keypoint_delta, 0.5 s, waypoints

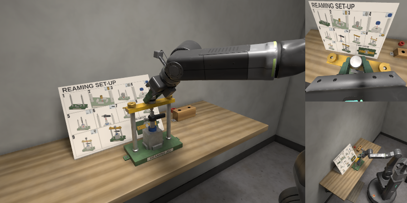R -16 210 596, -50 72 48, 70 1 71, 34. Base. Camera 435, -1 35 94, 100 4 0

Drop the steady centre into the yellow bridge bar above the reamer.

R500500500490501490511501511 B500500500
